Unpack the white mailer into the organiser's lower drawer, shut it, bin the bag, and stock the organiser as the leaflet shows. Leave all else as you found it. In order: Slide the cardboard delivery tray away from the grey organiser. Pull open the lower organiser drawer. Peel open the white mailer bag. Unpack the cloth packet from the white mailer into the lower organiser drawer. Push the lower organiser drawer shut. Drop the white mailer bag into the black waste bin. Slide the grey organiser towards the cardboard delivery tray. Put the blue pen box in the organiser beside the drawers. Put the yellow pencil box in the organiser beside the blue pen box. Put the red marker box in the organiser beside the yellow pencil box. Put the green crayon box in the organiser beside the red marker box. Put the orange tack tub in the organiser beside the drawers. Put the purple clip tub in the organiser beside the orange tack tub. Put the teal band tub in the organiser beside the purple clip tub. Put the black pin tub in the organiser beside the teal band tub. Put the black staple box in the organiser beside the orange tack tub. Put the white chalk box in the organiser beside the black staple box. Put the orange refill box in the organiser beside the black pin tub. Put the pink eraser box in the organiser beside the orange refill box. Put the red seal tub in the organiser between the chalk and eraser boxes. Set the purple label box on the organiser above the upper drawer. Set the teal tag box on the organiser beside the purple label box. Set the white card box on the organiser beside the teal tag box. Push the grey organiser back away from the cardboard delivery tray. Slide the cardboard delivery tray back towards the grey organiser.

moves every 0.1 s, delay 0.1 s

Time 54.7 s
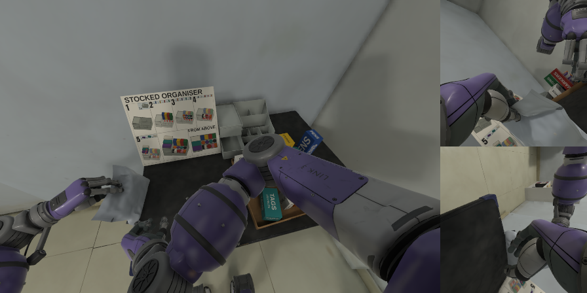C550 R454612275500562578406526479024t515527625i524566625m506567626r490540566e526568298 L420602298554565554445576465000t514459626i526451625m506449626r490460560e404586199 E489550

L525468513499500507500r500499498
L533476516499500507500r500499498
L536485518500500506500e490495511
L538490518500500504500r500499498
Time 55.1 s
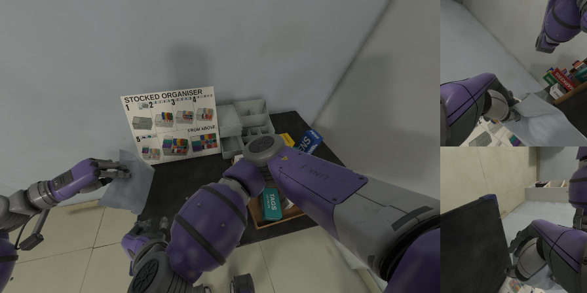C550 R454612275500562578406526479024t515527625i524566625m506567626r490540566e526568298 L430592304547571553438569463000t514459626i526451625m507449626r490459557e400583200 E489550

L538493518499500504500
L538494518499500504500r500499499
L533495515500500503500r500499500
L524497511500500502500
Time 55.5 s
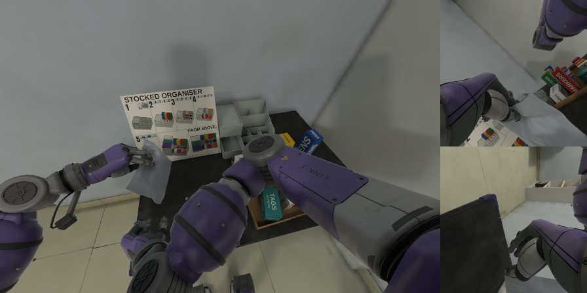C550 R454612275500562578406526479024t515527625i524566625m506567626r490540566e525568298 L448589312542574552433564462000t514459626i526451625m507449626r490458556e396581209 E489550

L513498506
hold
hold
L500501500
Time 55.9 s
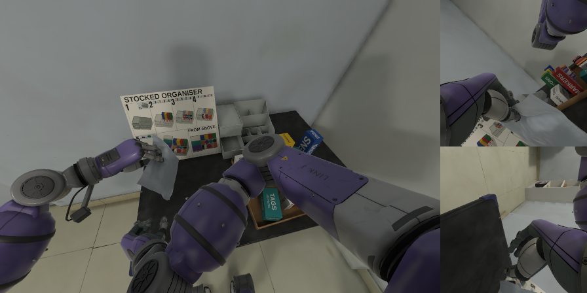C550 R454612275500563578406526479024t515527625i524566625m506567626r490540566e526568298 L451588314542575552433564462000t514459626i526451625m507449626r490457556e396582212 E489550

hold
R499500502501502500500
R497499507502505500500e501510493 L500500500500497500500
R496498511504508500500e502517488 L500500500500495500500
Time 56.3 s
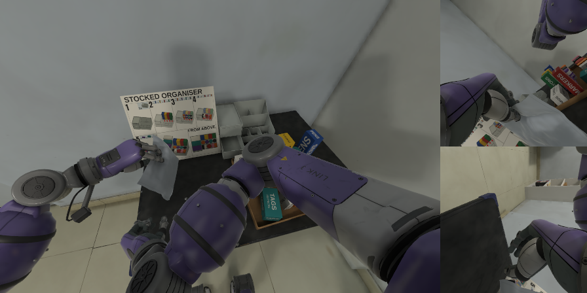C550 R453612277503561579405526483024t515527625i524566625m506567626r490540566e525569297 L451589314541575552434564461000t514459626i526451625m507449626r490457556e396582212 E489550

R496498514505511500500e499518486 L501500500500494501500
R495497517506512500500e496517486 L501501500500493501500
R494497518506512500500e495516485 L500500499500492500500
R495498516505511500500e495514486 L500500499500493499500
